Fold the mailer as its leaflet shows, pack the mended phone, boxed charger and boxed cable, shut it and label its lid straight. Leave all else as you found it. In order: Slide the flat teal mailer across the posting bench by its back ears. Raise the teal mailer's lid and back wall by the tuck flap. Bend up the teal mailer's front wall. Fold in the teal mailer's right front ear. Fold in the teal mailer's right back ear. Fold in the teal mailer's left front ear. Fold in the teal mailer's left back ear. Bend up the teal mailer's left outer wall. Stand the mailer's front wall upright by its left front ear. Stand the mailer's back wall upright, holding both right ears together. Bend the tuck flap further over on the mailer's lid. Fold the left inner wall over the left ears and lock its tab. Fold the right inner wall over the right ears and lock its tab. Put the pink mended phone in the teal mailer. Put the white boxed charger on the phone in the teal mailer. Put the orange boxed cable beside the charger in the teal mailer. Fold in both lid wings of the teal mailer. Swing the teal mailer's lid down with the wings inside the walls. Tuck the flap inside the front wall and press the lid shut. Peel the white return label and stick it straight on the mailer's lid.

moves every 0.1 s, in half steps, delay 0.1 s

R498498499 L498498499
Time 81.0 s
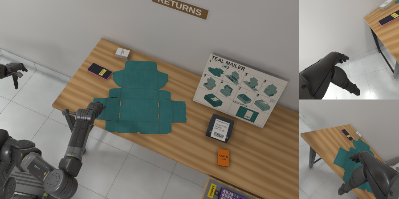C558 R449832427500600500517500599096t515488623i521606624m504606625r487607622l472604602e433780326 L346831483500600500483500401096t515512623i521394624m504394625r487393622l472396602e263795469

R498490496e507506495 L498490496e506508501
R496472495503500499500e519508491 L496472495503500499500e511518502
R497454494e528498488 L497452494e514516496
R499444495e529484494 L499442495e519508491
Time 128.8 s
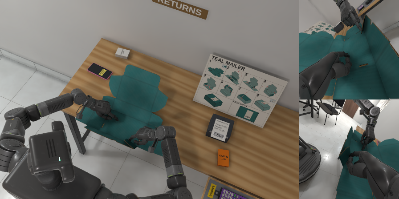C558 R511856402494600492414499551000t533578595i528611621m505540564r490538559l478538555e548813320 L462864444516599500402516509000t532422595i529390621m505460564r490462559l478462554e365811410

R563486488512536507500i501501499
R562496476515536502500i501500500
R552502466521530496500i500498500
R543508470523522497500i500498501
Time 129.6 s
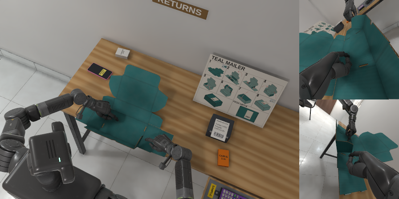C558 R531857398485597521434474571000t533578595i529610621m505540564r490538559l478538555e552812297 L462864444516599500402515509000t532422595i529390621m505460564r490462559l478462554e365811410

R561518534524498514500
R570512543525504501500
R578508553524510486500
R575512567522510483500
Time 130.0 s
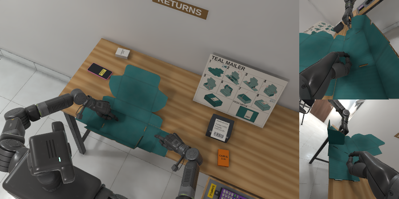C558 R544861406477590536437458565000t533578595i529610622m505540564r490538559l478538555e548817302 L462864444516599500402516509000t532422595i529390621m505460564r490462559l478462554e365811410

R559524581513504489500 Li501518504
R531532585505498496500
R500524576501496498500
R476510549498498499500
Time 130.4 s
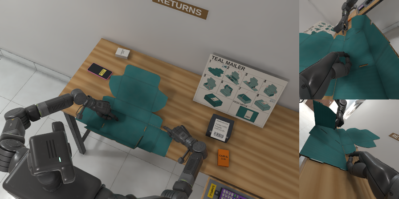C558 R554865422483588544436456563000t533578595i529610622m505540564r490538559l478538555e544817320 L462864444516599500402516509000t532422595i529391621m505460564r490462559l478462554e365811410

R463490508496500502500e502504489
R458476478493502505500
R446470462488502509500i501502499
R445474468486502508500i503502499
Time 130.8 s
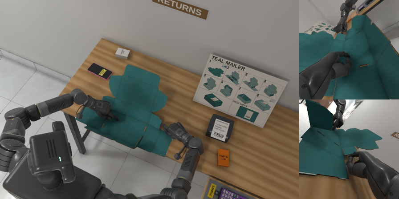C558 R548863423481589542437457565000t533578595i526607623m505540564r490538559l478538555e544817322 L462864444516599500402516509000t532422595i529391621m505460564r490462559l478462554e365811410

R460486481490500506500 Li500516504
Ri503503498
Ri502503498
Ri501504498 Li500516505
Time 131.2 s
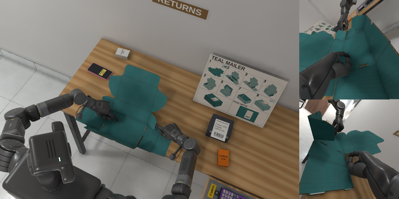C558 R542861419478590537439458567000t533578595i529609622m505540564r490538559l478538555e546818315 L462864444516599500402516509000t532422595i529391621m505460564r490462559l478462554e365811410

Ri500502499
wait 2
R498498499 Li500516504
Ri500500501
Li500515504
Li500516504
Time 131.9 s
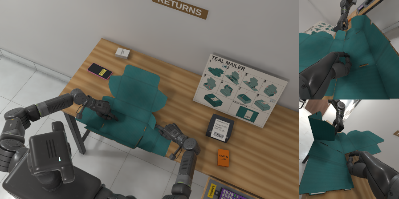C558 R542861419478590537439458567000t533578595i529610621m505540564r490538559l478538555e546818315 L462864444516599500402516509000t532422595i529391622m505460564r490462559l478462554e365811410

hold
Ri500501499
R498498499i500502499 Li499515504
R477492496494502503500i500502499
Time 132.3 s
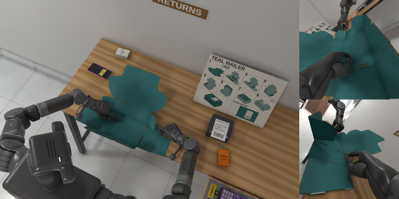C558 R542861419478590537439458567000t533578595i529610622m505540564r490538559l478538555e546818315 L462864444516599500402516509000t532422595i529391622m505460564r490462559l478462554e365811410

R452484491488504509500i500501499
R433482496488508509500 Li500515503
R428486504491512504500
R430494521494514499500i501501500
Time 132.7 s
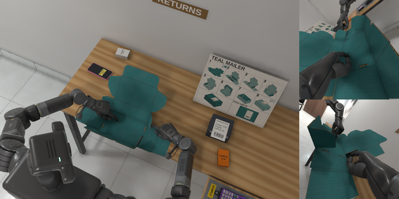C558 R534858417476592532443460572000t533578595i528610621m505540564r490538559l478538555e546818312 L462864443516599500402516509000t532422595i528391622m505460564r490462559l478462554e365811410

R436504534497516498500i501500500
R448516549497516498500 Li500516504
R463526552497516498500i501501500
R497508512501504498500i500501500
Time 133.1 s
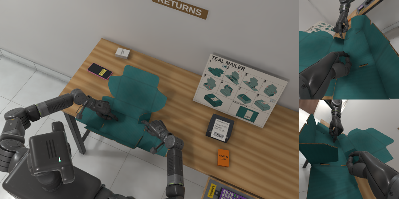C558 R522859423480593531451463579000t533578595i529608621m505540564r490538559l478538555e543820314 L462864443516599500402516509000t532422595i529390621m505460564r490462559l478462554e365811410

R535480460504488500500i500502500 Li500517505
R573476434505476503500
R592490442504472505500
R581494445502474504500i500499500 L496520495501502510500i500517505
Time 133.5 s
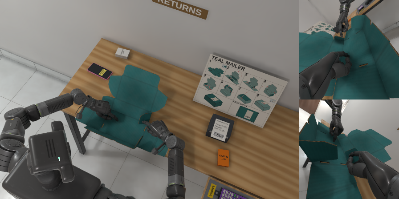C558 R526858420478593531447462576000t533578595i529611621m505540564r490538559l478538555e545819312 L462864443516599500402516509000t532422595i529390621m505460564r490462559l478462554e365811410

R555482442502476501500 L495518497
R521464452494484494500e531468474 L496510500500502504500
R500448472486490487500 L497498501500502500500i500515504
R487438490482496483500 L487470502500502500500
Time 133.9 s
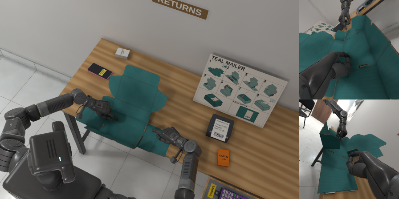C558 R538855409473592528436462566000t533578595i529610621m505540564r490538559l478538555e550815308 L462864444516599500402516509000t532422595i529392622m505460564r490462559l478462554e365811410

R484436495481498482500 L474436501499502502500i499509502
R482436494481498482500 L462406501i499499500
R482438494482498483500 L456396495500500500500i500487497
R473444498481498482500 L446406489504496500500i500486496
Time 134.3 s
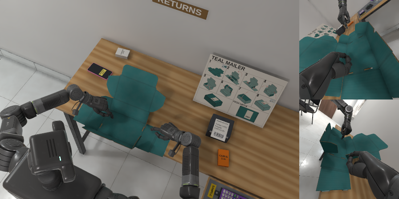C558 R536843407485598515430479569000t533578595i529610621m505540564r490538559l478538555e556806309 L458853444517599499402517510000t532422595i528405626m505460564r490462559l478462554e360807411

R458450505480498479500 L436426479509492501500i500491497
R434458517478498478500 L420460470516486500500i500495498
R415468527477498475500 L408490460524480498500i500498499
R400476532476500474500 L399510450529476498500
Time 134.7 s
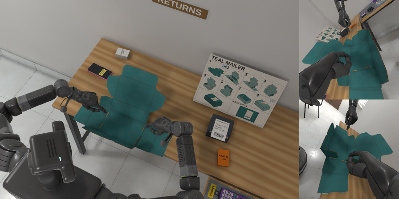C558 R529833408498600501428498569000t533578595i529610621m505540564r490538559l478538555e557801318 L446839441517598506402517505000t532422595i529392622m505460564r490462559l478462554e344798408

R396478535476500474500 L399514448531474499500
R414486528480500479500 L414512452526478499500
R437494521484500484500 L433510461522482499500
R454502515488500488500 L445508468519484499500
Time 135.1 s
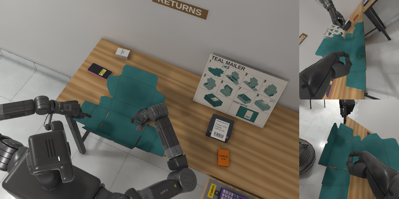C558 R510829414516598485429522567000t533578595i529610621m505540564r490538559l478538555e550797338 L426841432515595528402518492000t532422595i529390621m505460564r490462559l478462554e323784393

R460510514490500489500 L451512469518486501500
R469528510493500492500 L459518467516488500500
R477544507494500494500 L465526465516488500500
R486560504 L483540462513490498500
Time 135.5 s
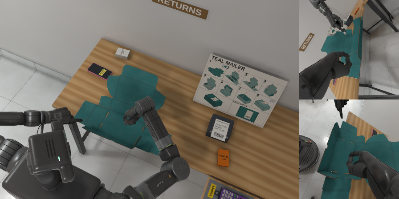C558 R502832416523595478432532566000t533578595i529610621m505540564r490538559l478538555e544797347 L415843426512590541403519485000t532422595i529390621m505460564r490462559l478462554e316774387

R495582501498500499500 L514560460507494500500
R498592499 L536568466504496500500
R501586498e491528488 L541556478
R504560498 L532536493
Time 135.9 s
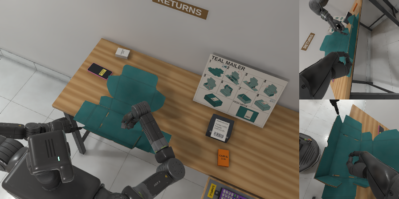C558 R500847417525594475432535565000t533578595i529610621m505540564r490538559l478538555e540803347 L416854419510588547404521481000t532422595i529390621m505460564r490462559l478462554e317786381

R507536495501500498500 L523520504
R507518495500500496500 L517512510
R509512496499500495500 L516508512
R510514494i499500500 L515508511
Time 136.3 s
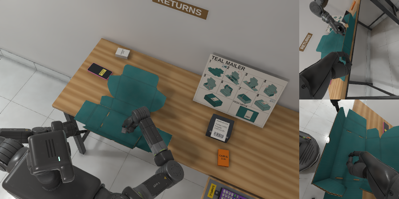C558 R501855417526594476432535565000t533578595i530610621m505540564r490538559l478538555e540805345 L421860419510587548404521481000t532422595i529390621m505460564r490462559l478462554e320796380

hold
hold
Ri498498501
hold
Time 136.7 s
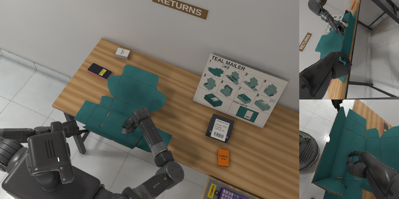C558 R501856416525594477432534565000t533578595i530611621m505540564r490538559l478538555e540805345 L423861421510587548404521481000t532422595i529390621m505460564r490462559l478462554e322799381

Ri497498501
Ri497497501
L503500502
Ri497497502 L502500504
hold
Ri497497502
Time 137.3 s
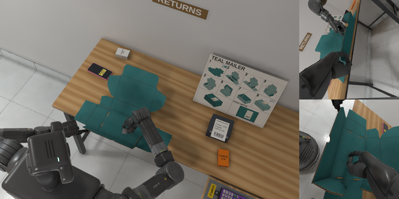C558 R501856416525594477432534565000t533578595i529611621m505540564r490538559l478538555e540805344 L423861421510587548404521481000t532422595i529390621m505460564r490462559l478462554e322799381

hold
Ri497498501
L502500504497502501500
Ri497499500 L503498523493506500500
L504494544486508501500
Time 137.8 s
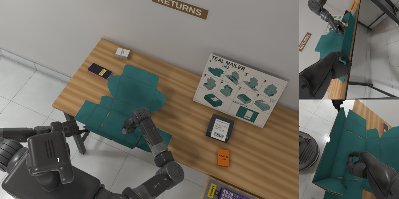C558 R501856416525594477432534565000t533578595i529611622m505540564r490538559l478538555e540805344 L422861421510588546404520482000t532422595i529390621m505460564r490462559l478462554e322798381

L512488551478512501500
Ri497496501 L518480545473514503500e520460560
L523476539471516502500e525466556
L531474534471516502500
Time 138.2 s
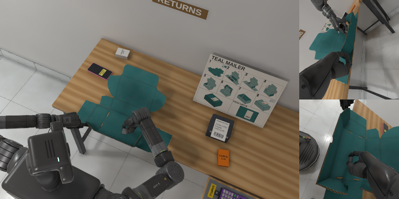C558 R501856416525594477432534565000t533578595i529611621m505540564r490538559l478538555e540805344 L424859430512594532402517487000t532422595i529391621m505460564r490462559l478462554e324791392

L537476531470516503500
Ri497496502 L546478524467518504500
L552480519465520505500i499498500
L557484510468522507500
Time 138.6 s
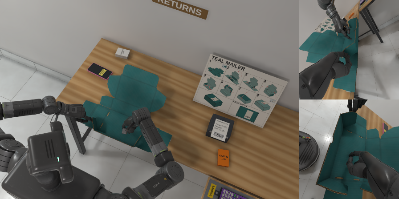C558 R501856416525594477432534565000t533578595i529610621m505540564r490538559l478538555e540805344 L431855435512599510401512496000t532422595i529391622m505460564r490462559l478462554e332788402

L560488500473526507500i500498499
L565494484482530511500i500497499
L563502472490534513500
Ri497496501 L554514460495536516500i501497498
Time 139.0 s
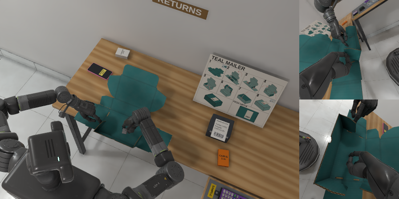C558 R501856417525594477432534565000t533578595i529610621m505540564r490538559l478538555e540805344 L443854433506600492401507513000t532422595i528391622m505460564r490462559l478462554e346794411

L536520463497530512500i501497498
L507504492501506503500
Ri496495502 L477486524502480492500i501499499
L453482537504466486500
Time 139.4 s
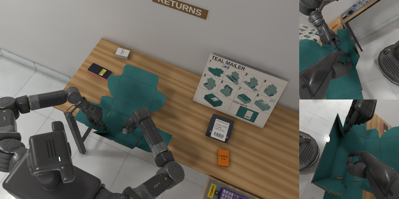C558 R501856417524594477431533565000t533578595i530611621m505540564r490538559l478538555e540805344 L448855429500600491403502525000t532422595i529387620m505460564r490462559l478462554e356797415

L442490531506464485500
L440498520514466487500i500501501
L447506511519474488500i500502501e430470461
L461512519514486480500
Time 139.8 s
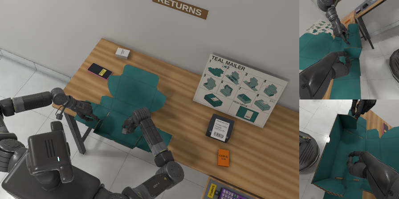C558 R501856417525594477432534565000t533578595i529610621m505540564r490538559l478538555e540805344 L437854435511599499401511503000t532422595i529389620m505460564r490462559l478462554e341793408

L474520533504498473500
L481526549498504468500
L485526558495506465500
L487520569499504469500
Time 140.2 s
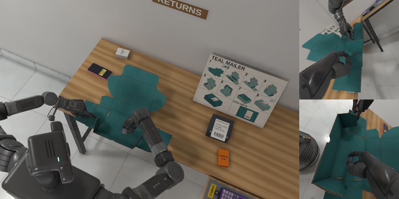C558 R501856416525594477432534565000t533578595i529610621m505540564r490538559l478538555e540805344 L431858442529596502404529501000t532422595i529390621m505460564r490462559l478462554e335793403

Ri496495502 L488516581504502477500
L489510593512498488500
L495510604515496495500e556522528
L516520604e586520543
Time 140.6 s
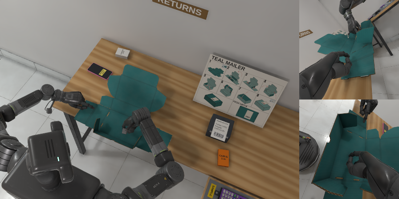C558 R501856416525594477432534565000t533578595i529610621m505540564r490538559l478538555e540805344 L429861460543590505410543503000t532422595i529390621m505460564r490462559l478462554e342803402

Ri497495502 L540532590505502499500e612522549
L557528557503504499500
L557518526500504500500
L534506509
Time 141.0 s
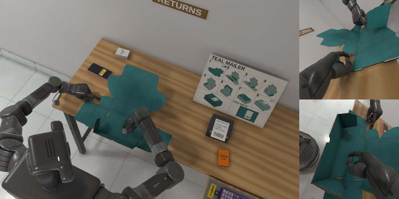C558 R501856417524594477431533565000t533578595i529610622m505540564r490538559l478538555e540805344 L437866475544589507410544506000t532422595i529390621m505460564r490462559l478462554e361807411

Ri496495502
Li500501501
Li500499500
L503500499
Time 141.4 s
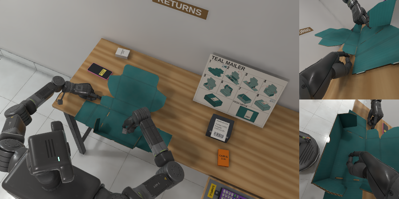C558 R501856417525594477432534565000t533578595i529610622m505540564r490538559l478538555e540805344 L439867476544589507410544506000t532422595i529391621m505460564r490462559l478462554e366808412

hold
L503496495
L502486476499498502500
Ri496496501 L503474455496496502500
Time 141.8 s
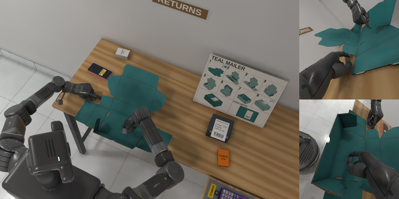C558 R501856417525594477432533565000t533578595i529609622m505540564r490538559l478538555e540805344 L440867475544590507410544505000t532422595i529391621m505460564r490462559l478462554e366808412

L506468439494494503500
L510468432491492504500
L521472431490492506500
L533476436490490506500e464476495
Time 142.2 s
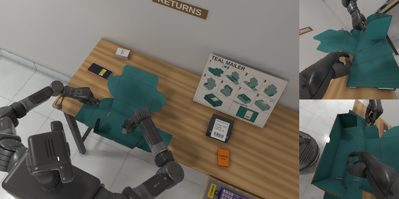C558 R501856417525594477432534565000t533578595i528609621m505540564r490538559l478538555e540805344 L441861463541591505409542499000t532422595i528391621m505460564r490462559l478462554e353806408

L547480444494488503500e479476504
Ri497496501 L556488452495486504500
L564498466498486503500
Ri498497501 L571506481500484504500i501498500
